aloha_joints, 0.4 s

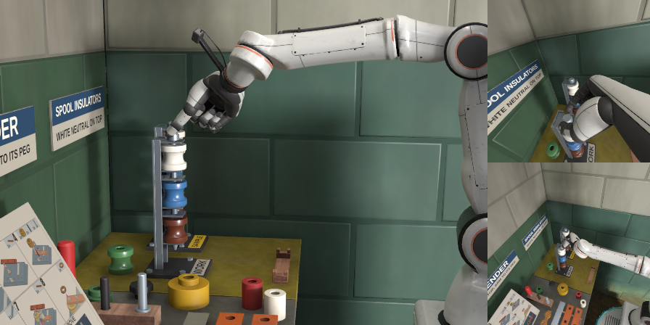R joints 5 3 95 -60 52 106, 728 -163 340, 69 4 -72, 7 -100 1, 15, tips 21 41 176, 22 92 178, 10 63 93, -14 59 82, -31 58 74. Torso joints 438. Base. Camera 311 1323 570, 17 -97 -20, -99 -17 0
[0.091, 0.044, 1.660, -1.054, 0.906, 1.843, 0.11, 0.021, 0.041, 0.176, 0.022, 0.092, 0.178, 0.010, 0.063, 0.093, -0.014, 0.059, 0.082, -0.031, 0.058, 0.074, 0.438, 0.000, 0.000, 0.000]

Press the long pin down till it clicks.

[0.094, 0.041, 1.630, -1.036, 0.931, 1.799, 0.10, 0.021, 0.043, 0.176, 0.021, 0.091, 0.178, 0.008, 0.062, 0.106, -0.014, 0.057, 0.094, -0.030, 0.055, 0.085, 0.438, 0.000, 0.000, 0.000]
